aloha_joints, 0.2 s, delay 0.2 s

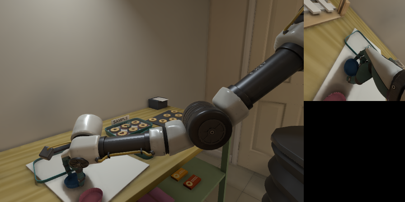R joints 44 -1 41 -28 -58 49, 655 -280 26, -1 -1 -100, 78 -62 0, 41, tips 15 8 124, 15 83 126, 6 43 69, -10 40 62, -22 40 56. Torso joints 430. Base. Camera 384 191 411, 1 -97 -26, -100 0 -3
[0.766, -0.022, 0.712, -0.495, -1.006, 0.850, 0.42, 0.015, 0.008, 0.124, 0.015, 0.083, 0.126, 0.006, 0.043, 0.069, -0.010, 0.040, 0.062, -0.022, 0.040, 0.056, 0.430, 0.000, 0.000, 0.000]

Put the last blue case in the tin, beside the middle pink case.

[0.740, -0.017, 0.844, -0.457, -1.091, 0.783, 0.27, 0.015, 0.012, 0.124, 0.016, 0.080, 0.126, 0.006, 0.043, 0.069, -0.010, 0.041, 0.061, -0.022, 0.040, 0.055, 0.430, 0.000, 0.000, 0.000]
